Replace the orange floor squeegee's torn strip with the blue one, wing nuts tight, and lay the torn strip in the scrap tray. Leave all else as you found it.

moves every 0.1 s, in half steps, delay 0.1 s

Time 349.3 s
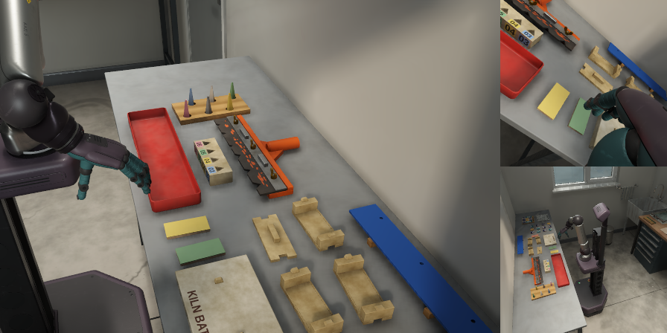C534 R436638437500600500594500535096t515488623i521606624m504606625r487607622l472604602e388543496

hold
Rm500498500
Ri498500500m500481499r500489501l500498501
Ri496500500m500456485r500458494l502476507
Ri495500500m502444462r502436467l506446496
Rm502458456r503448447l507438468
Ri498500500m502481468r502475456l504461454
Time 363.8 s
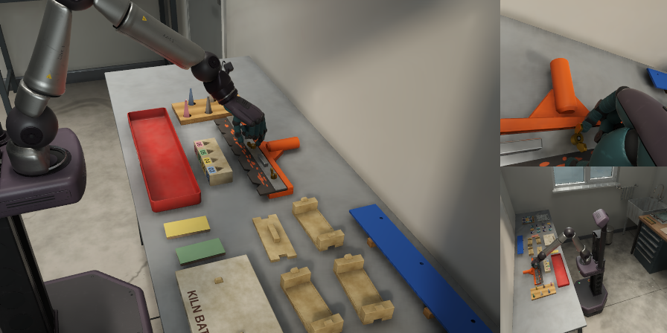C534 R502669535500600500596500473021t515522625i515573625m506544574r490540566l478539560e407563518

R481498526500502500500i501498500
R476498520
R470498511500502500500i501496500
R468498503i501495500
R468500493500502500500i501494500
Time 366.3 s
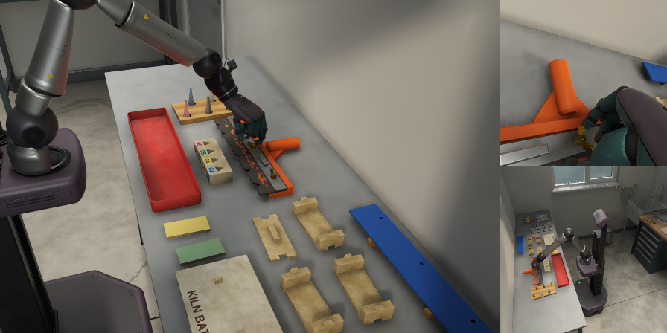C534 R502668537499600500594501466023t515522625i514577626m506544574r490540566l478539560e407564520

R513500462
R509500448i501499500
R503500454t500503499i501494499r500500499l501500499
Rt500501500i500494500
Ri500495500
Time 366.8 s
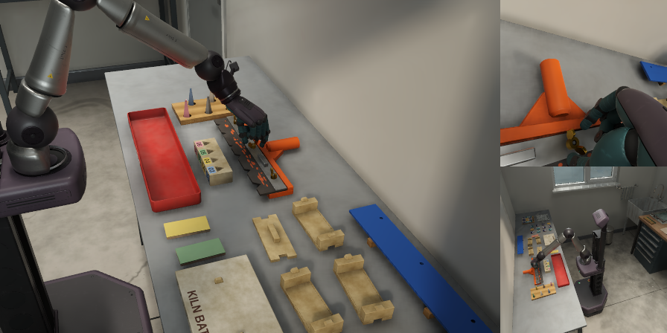C534 R504668532499600500594501466016t515528625i515574626m506544574r490540566l478539560e408564518

Rt500503500i500496500
Rt500504500i500495500r500500501
Rt500504500i500495500
Rt500499500i500495500
Ri500495500
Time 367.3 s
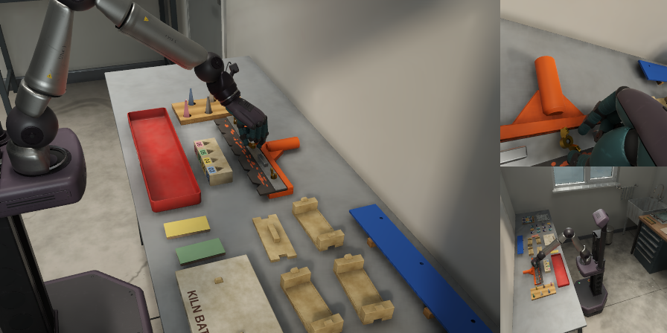C534 R504668530499600500594501466009t516531625i516566626m506543574r490540566l479539559e408564518

Ri500495500
Ri500495500
Ri500494500
Ri501494500
Ri501494500
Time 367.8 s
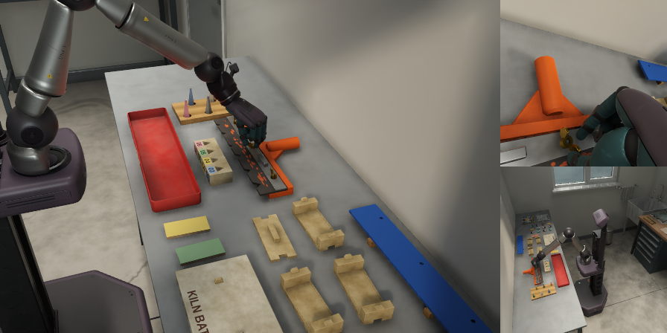C534 R504668530499600500594501466006t515529624i516558626m506543574r490540566l479539559e408564518

Ri501494500
Rt500504499i501496499r500500499
Rt500510498i501493497m500500498r500500498l500500499
Rt500506500i500499500m500500501r500501500l500500501
Rt500503500i500498500m499500500l500500501
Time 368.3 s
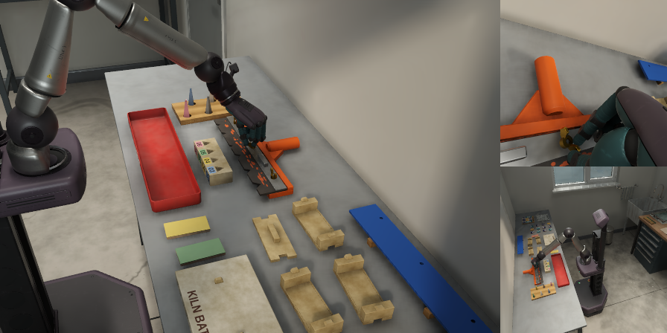C534 R503668530499600500594501466000t516532624i517550625m506544573r490540565l479539559e408564518

Rt500506498i501493498m500500498r500501498l500500498
Rt500508497i501491496r500500497l501500497
R500500496500488498500m501500497
R502498498500474498500t500507499i501495499m500500497r500500497l501501497
R502498498500462498500t500505499m500500497r500500497
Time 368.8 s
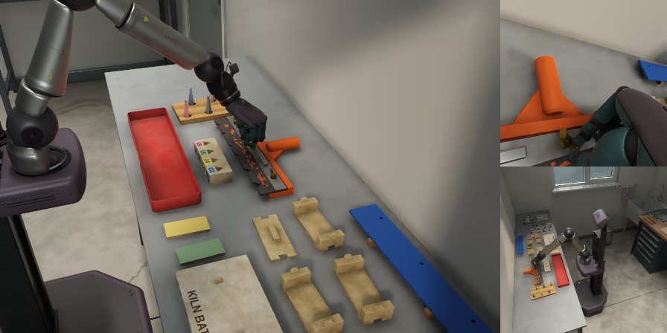C534 R504668530499600500594501467000t515533624i517549625m506544571r490541563l479539557e408564518

R504496498500458500500m500500497
R502492498500468500500m500500497r500501498l500501499
R502484498
R500478498
R500474498t500507498
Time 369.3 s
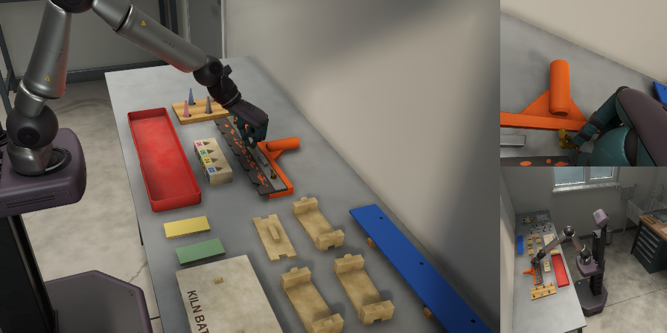C534 R504668530500600500599500489000t516532624i517550625m506544567r490542560l479541554e408563511

R498480498t500508498i501494498m500501499r499500498l500500499
Rt500504499i500498499
Rt500504499i500496499
Rt500503501i499503501m500499509r500499507l500498506
hold
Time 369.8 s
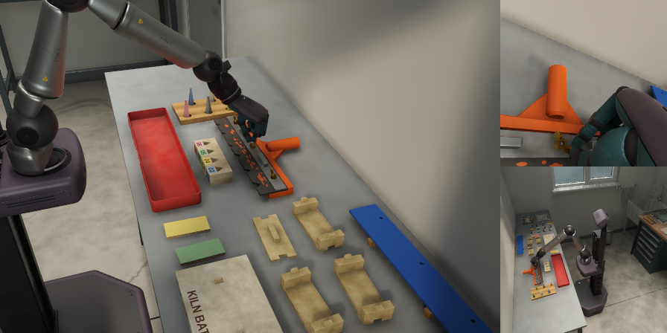C534 R504665530500600500599500490000t515536624i517547624m506545566r490541558l478541553e407562510

Rt500504501
R496496498t500497500i499507501
R480492498t500484500i498521500r500500501
R462486497500498500500t500485500
R448490499
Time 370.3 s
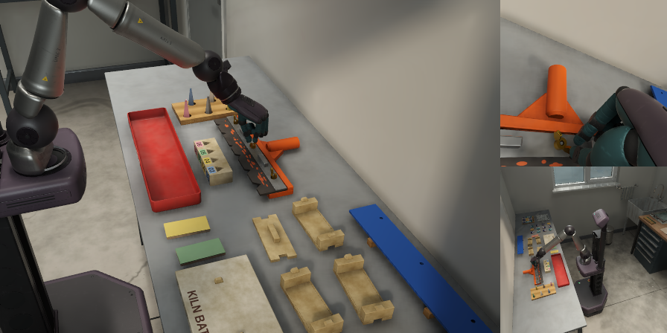C534 R504664530500600500599500490001t515534625i516556627m506543575r490540566l478539559e406562510

R446494499500496500500t500496499
R458500499
hold
hold
hold
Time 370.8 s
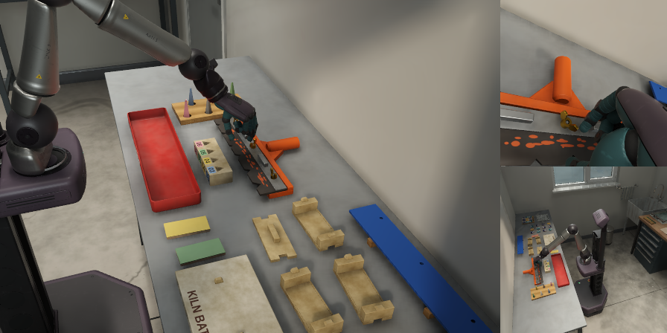C534 R495663530500600500600500491020t515523624i515571625m506543575r490540566l478539559e399559509

hold
R490504510
R482508518
R482516520
R488520512
R494526504
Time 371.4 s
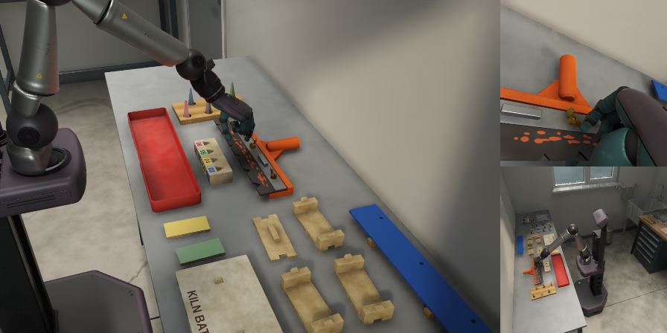C534 R493665532500600500600500491020t515522624i515571625m506543575r490540566l478539559e399559511

R498526500
R502518494502502500500
R504510488e512504494
R510502482500504500500e512504492
R516500480500504500500
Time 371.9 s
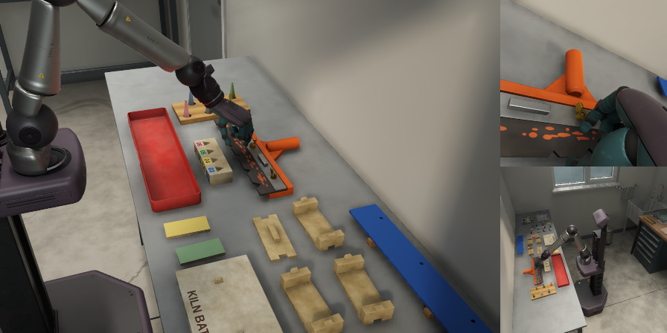C534 R493669532500600500600500491020t515522624i515571625m506543575r490540566l478539559e401560512

R522498484500506500500
R526498489500506500500
R528500495500506500500
R528500503500506500500i499504500
R526500511500506500500
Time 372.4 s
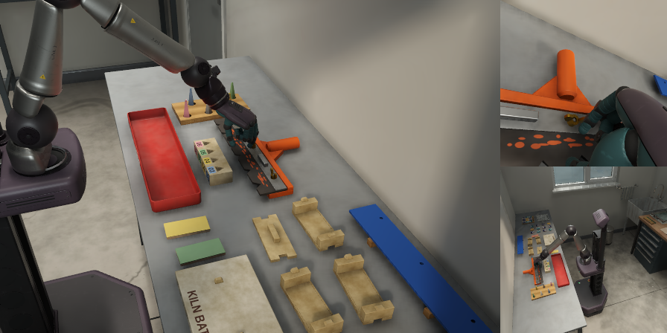C534 R497669530500600500599500488019t515522624i515570625m506543575r490540566l478539559e404561511

R522496518i500501500
R514498522500506498500i500499500
R507498528
R499498530500506500500
R493498528500506500500
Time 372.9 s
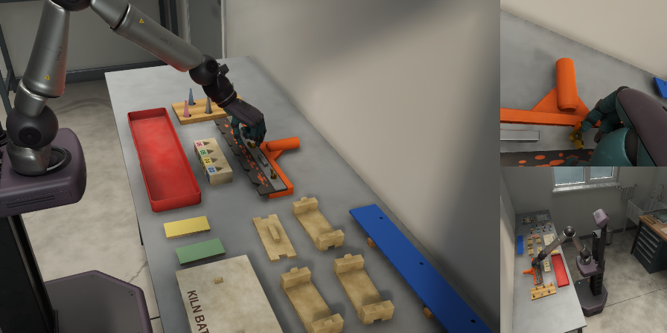C534 R502669534500600500599500484020t515522624i515571625m506543575r490540566l478539559e407563515

R488498524
R482498522500504500500
R476498516500504500500
R472498509500506500500
R470498499
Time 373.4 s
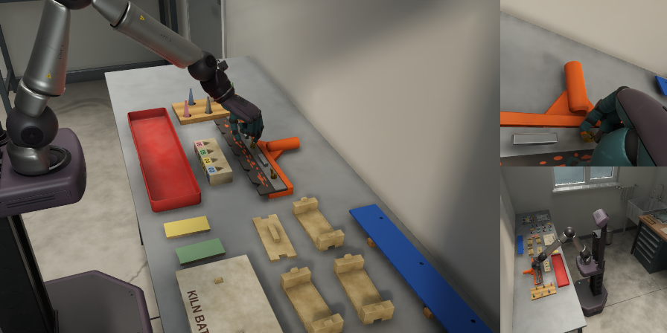C534 R499669539500600500598500481020t515522624i515571625m506543575r490540566l478539559e405562518

R470498493502506500500
R474498487
R476500482500506500500
R484498476
R489498472500506500500
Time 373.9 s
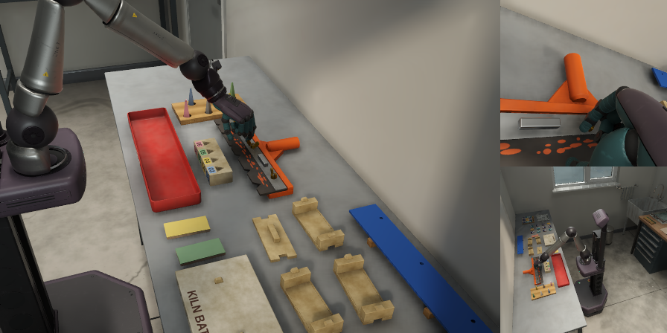C534 R494669537500600501597500477020t515522624i515571625m506543575r490540566l478539559e401561517

R499498470
R503500472500506500500
R504500480
R502500488
hold
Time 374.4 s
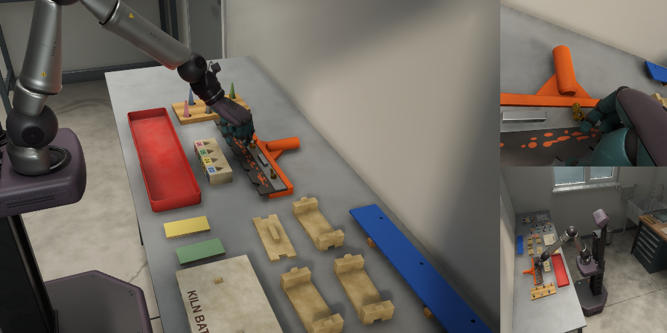C534 R494669533500600500597500474020t515522624i515571625m506543575r490540566l478539559e401561517

hold
hold
hold
R506498492
R514498488500502500500
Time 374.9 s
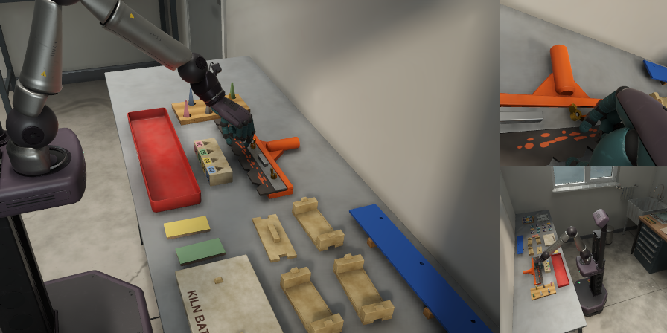C534 R494669532500600500596500474020t515522624i515571625m506543575r490540566l478539559e401561517

R522498488500504500500
R526498493500506500500
R528498499
R528498507500506500500
R524498512
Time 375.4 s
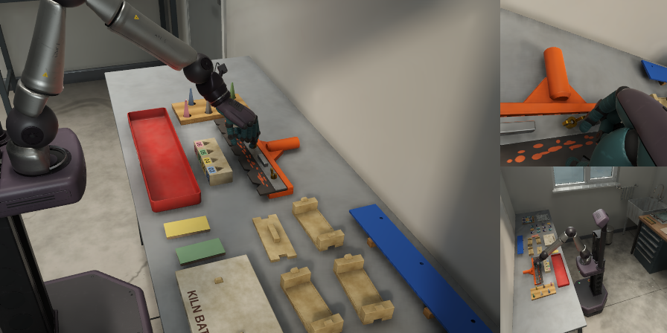C534 R499668531500600500596500471020t515522624i515571625m506543575r490540566l478539559e405562517

R520498520500506500500
R514498524
R507498528500506500500
R499500526
R496498524502504498500
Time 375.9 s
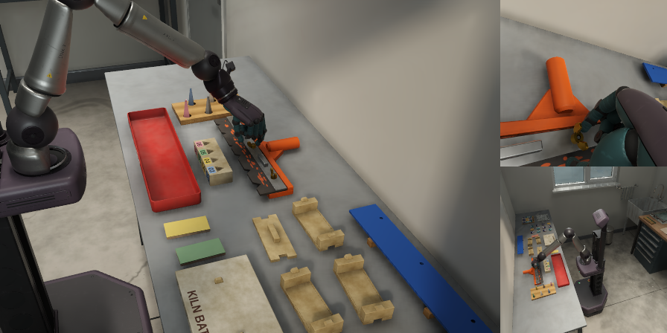C534 R502669535499600500595500468020t515522624i515571625m506543575r490540566l478539559e407564519

R502498508
R510498486500502500500t500504500i500496500
R513498462500502500500
R509500448i500496500e507498474
R503500454t500503500i500496500
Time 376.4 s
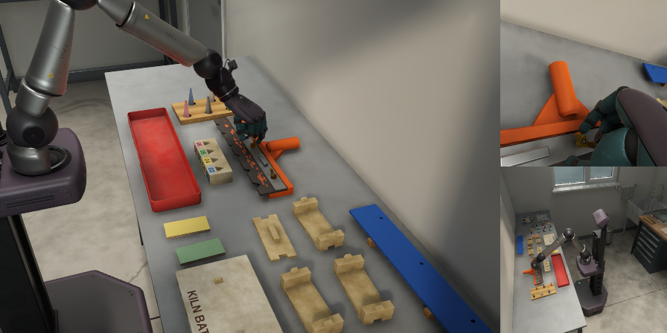C534 R503668535500600500594500466015t515526624i515568625m506543575r490540566l478539559e408564519

Rm500500499
R498498488i500498500
Rt500502499i500497499
Rt500503500i500496500
Rm500500501
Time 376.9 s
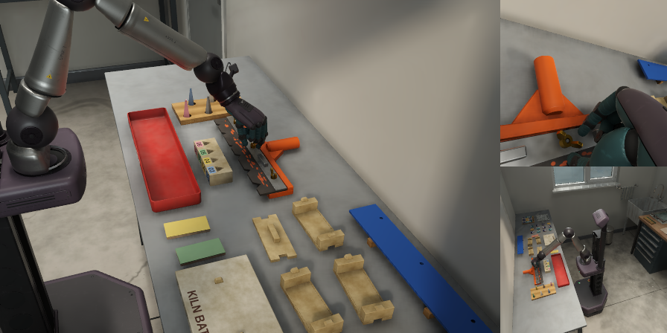C534 R503668530500600500594500466010t515529624i515564625m506543574r490540566l478539559e408564517

Ri500497501
Rt500503500i501496500
Rt500503500i501495500
Rt500503501i501494500
Rt499503500i500495500
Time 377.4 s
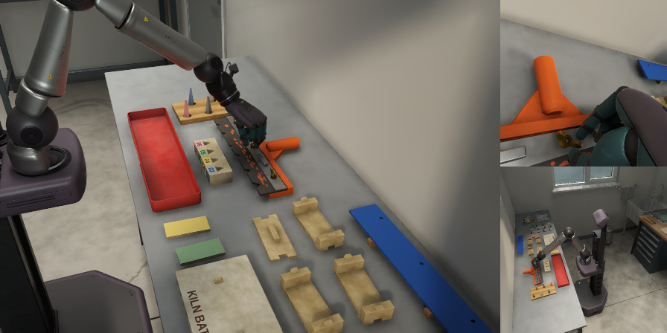C534 R503668530500600500594500466003t515532624i516558626m506543575r490540566l478539559e408564517

Rt499504500i500495500
Rt500505500i501495500
hold
Ri500498499
Rt500504498i500494498m500500499
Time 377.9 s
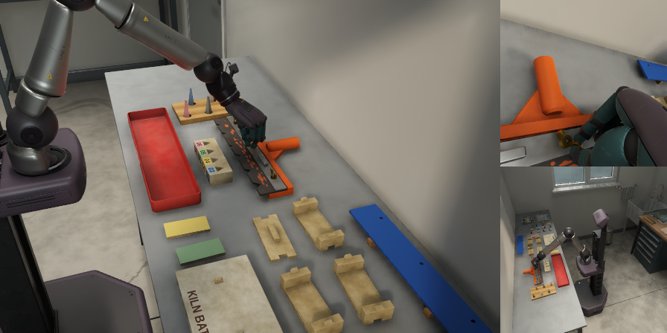C534 R503668530500600500594500466000t515536625i517553626m506543575r490540566l478539559e408564517

Rt501509497i501491497m500500497r500500497l501501498
R498500500500498500500t501513495i502489496
R500498498500486500500m500500497r500500497l501501497
R502498498500472500500m500500497r500500497
R502498498500462500500t501511496m500500497l501500498
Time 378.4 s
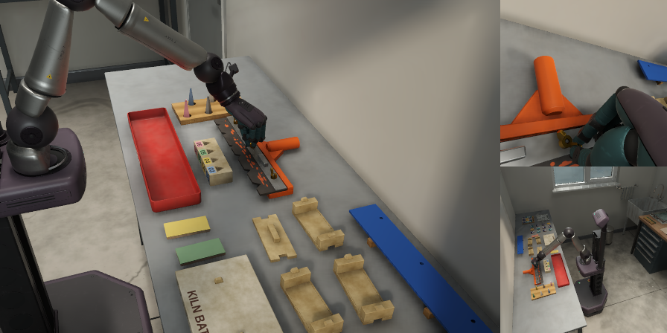C534 R504668530500600500595500469000t515537624i517550625m506543571r490540563l479540557e408563516

R502498498500460500500m500500497r500500497l500500498
R500492500500468500500
R500484500t501512496m500500497r500501497l500500498
R498478500
R498476498m500500497r500501497l500501498
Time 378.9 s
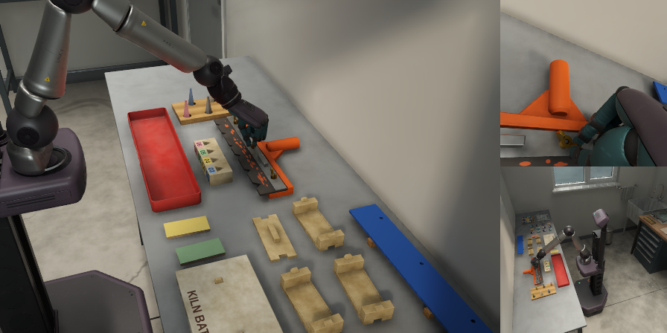C534 R504667530500600500599500489000t515536624i517550625m506543567r490541559l479540554e408563510

R498482498
Ri501492497m500501498r500501498l500501498
hold
hold
R506492516500508498500
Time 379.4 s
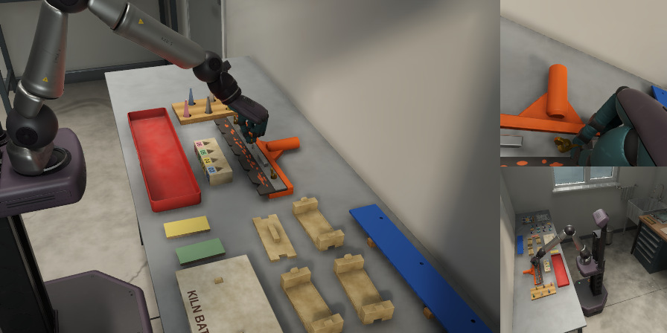C534 R504665530500600500599500490000t514536624i517549625m506544564r490542556l478541551e407562509

R515486536500516498500
R529488567500526500500
R540494589500532500500
R548504607500538500500
R550510613500540500500t503513496i501493497m500501499r499501499l500501500
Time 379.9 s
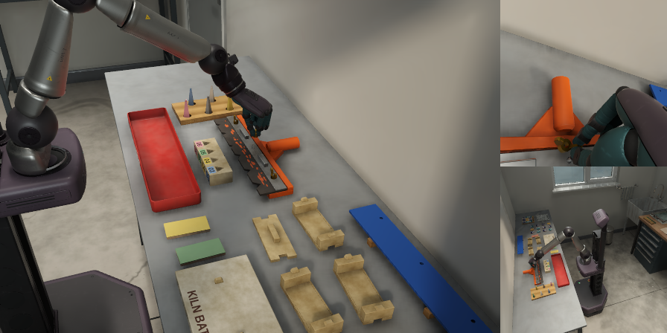C534 R509663540500600500597500477000t514536624i517549625m506544564r490542556l478541551e412566518

R540528593500538500500
R527544565500534498500
R513552534500526498500
R506550514500520498500
R502540504500514500500
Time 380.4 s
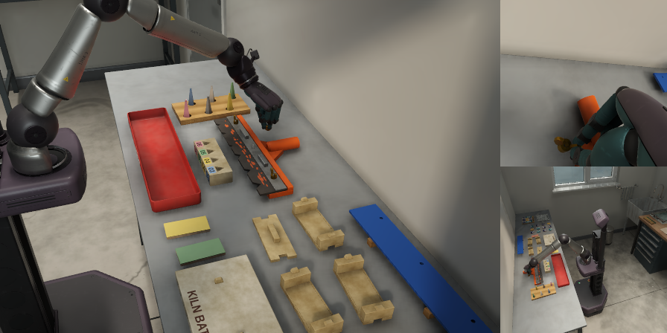C534 R516670555500600500589500455000t514536624i517549625m506545563r489543556l478542551e420575532

R500530500500510500500t503510497i501495498
R498518500t501503499i500498500
Rt500499500i500501500
Rt500497500i500503501
Rt500496500i499506502
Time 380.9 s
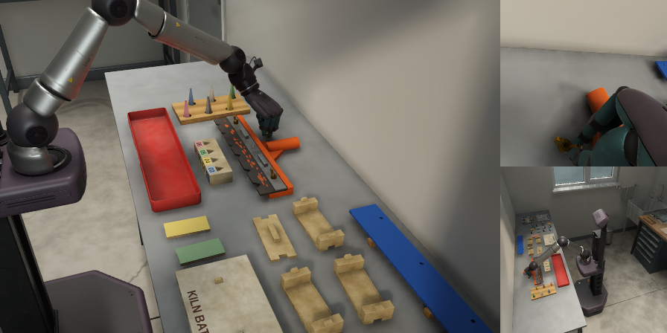C534 R516675555500600500587500450000t514533625i517549625m506545563r489543556l478542551e422577534

Rt501491500i498517501m500499505r500498504l501498503
Rt501493500i497517501m500498507r500499504l500499503
Rt501499500i499511500m500497506r501498507l500499504
Rt501505500i500501499m500500502
Rt500505500m500500502r500500504l501498504
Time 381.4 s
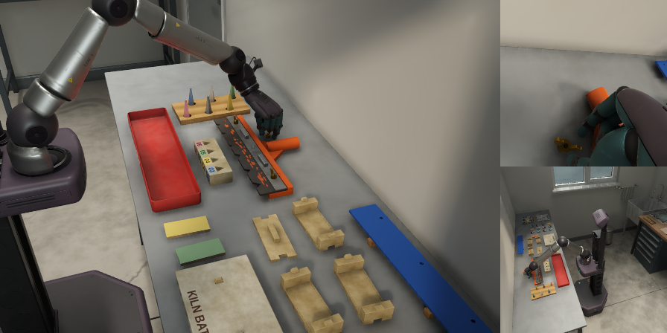C534 R516675555500600500587500450012t515527624i515566626m507543570r490541561l478541555e422577534

Rm500500502r500500502
Rm500499504r500500502l501499503
Rm500500502r500500502
Rm500500502r500500502l500500502
Rm500501502l500500501
hold
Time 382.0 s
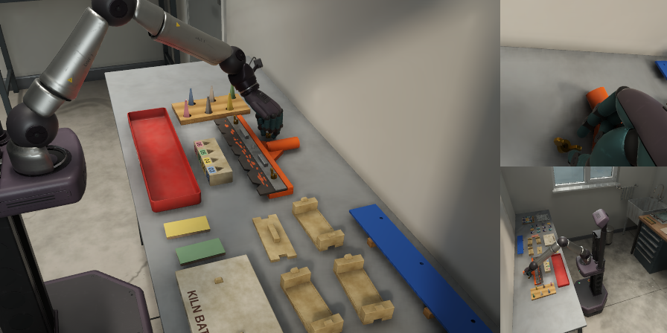C534 R516675555500600500587500450007t515531625i516563625m507543574r490540566l478539560e422577534

hold
R500470496t500491500i499508500
R498444490500496500500e487478472
R495426462502488500500t500493500
R489428428502480500500i500503500
R486448392500476500500
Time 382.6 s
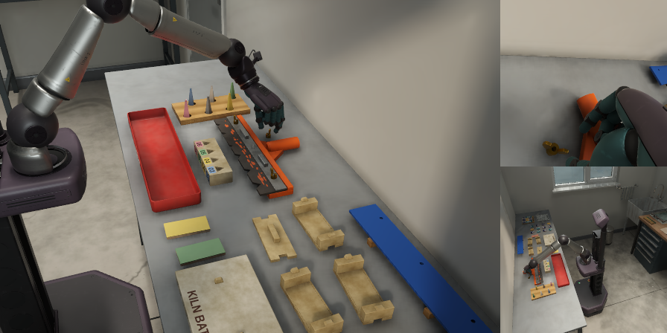C534 R515667551500600500589500454019t515523625i515571625m507544575r490540566l478539560e418572528

R483470368500472500500
R481488354500472500500
R479496348500472500500
R479498348500472500500
R479498348500472498500
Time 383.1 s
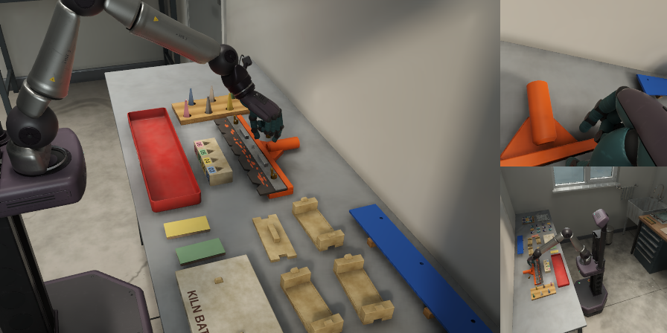C534 R512663525499600500596501472020t515522625i515571625m507544575r490540566l478539560e411565512

R479498350500472498500
R479500356500472498500
R483502376500476500500
R486508402500480500500
R491506436
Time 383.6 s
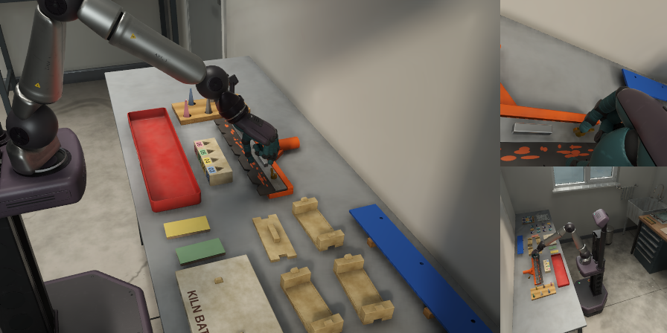C534 R509664499500600501599500488020t515522625i515571625m507544575r490540566l478539560e407563493

hold
hold
hold
hold
hold
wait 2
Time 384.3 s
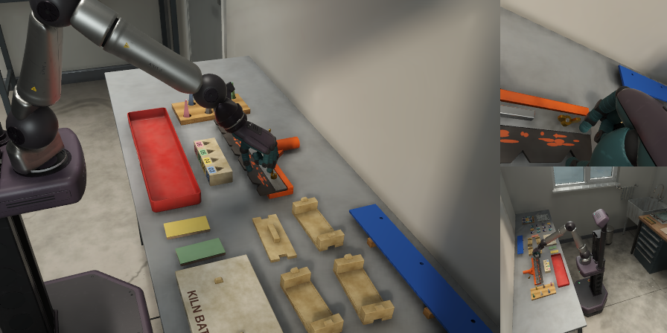C534 R508664495500600501600500491020t515522625i515571625m507544575r490540566l478539560e407563490

R496500500
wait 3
R498508502
R500518502
R500526504498500500500
R500528502
R504520500
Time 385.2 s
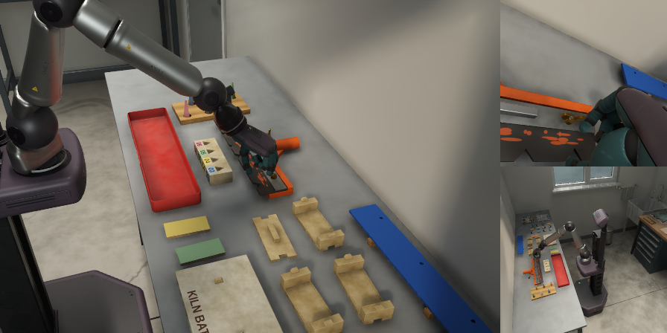C534 R508667495500600500600500491020t515522625i515571625m507544575r490540566l478539560e408564490

R510512496
R520504498500502498500
R524500500
R526498509
R526498513500502500500e520510502
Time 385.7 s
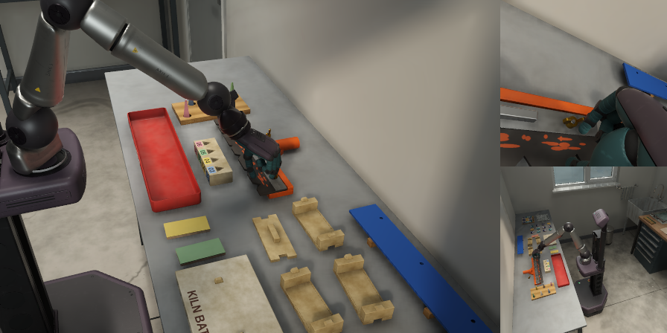C534 R511669495500600500600500490018t515522625i515568625m507544575r490540566l478539560e412566491

R522500520i499504501
R516498524500502500500
R507498530500502500500i500505501
R499498530500504500500
R491498532
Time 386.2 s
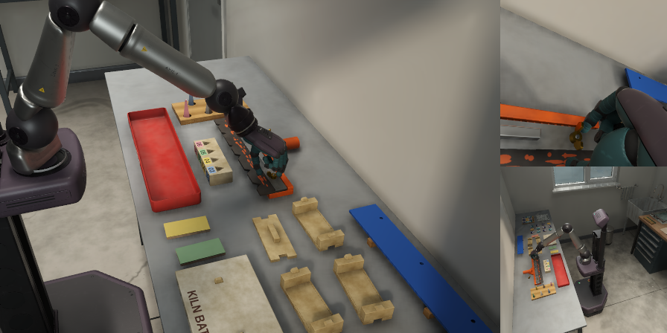C534 R515669499500600500599500489021t515522625i514573626m507544575r490540566l478539560e414567494

R485498530
R478498524500502500500i501499499
R474498517i501497499
R470498509500502500500i501496499
R468498503i501494499
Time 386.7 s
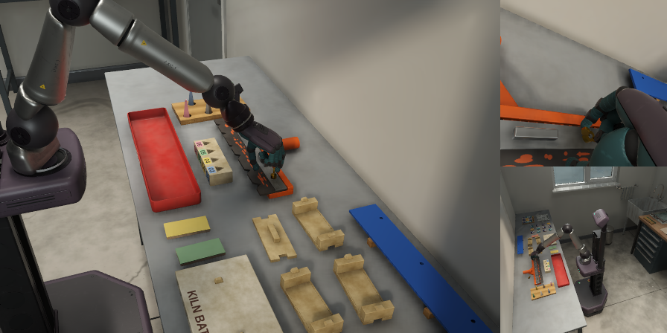C534 R511669503500600500599500487022t515522625i515576626m507544575r490540566l478539560e412565498

R468498493500502500500i501494499
R472498487500502500500i500493499
R476500480
R483498474500504500500i500495500
R491498470i500497500
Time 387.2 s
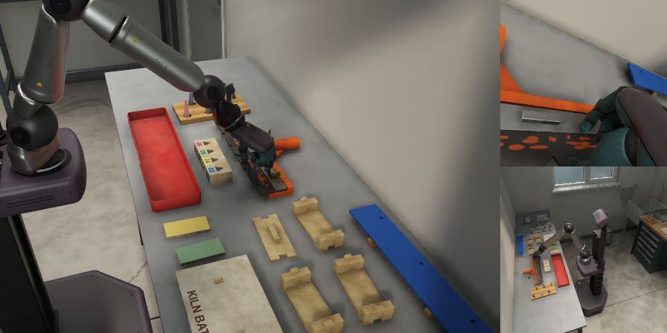C534 R506669501500600500599500486019t515522625i516569625m507544575r490540566l478539560e409563498

R499498468
R507500470500502500500i499500500
R515500474500502500500i499502501
R520500478500504500500i499503501
R524498484i499504501
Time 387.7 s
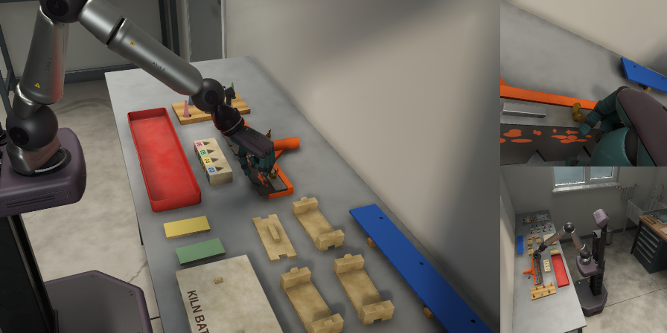C534 R508669496500600500599500484017t515523625i516567625m507544575r490540566l478539560e409564496

R526498493i499505501
R528498499500502500500
R526500509500502500500i498506500
R526498517i499506500
R520500524500502500500i499506500
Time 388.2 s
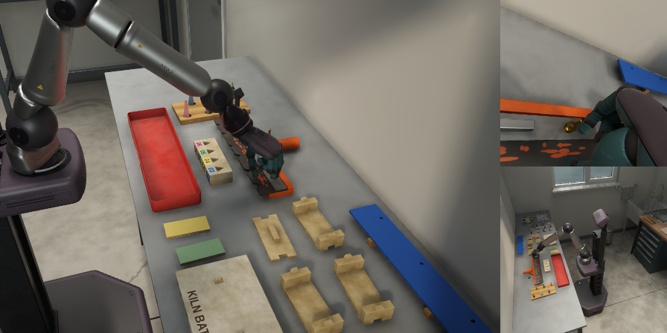C534 R513669496500600500598500483019t515523625i514570625m507544575r490540566l478539560e413566496

R513498526i500505500
R503498530500502500500i500504500
R497496532
R489496530500502498500i501501500
R483498526500504498500i501499500
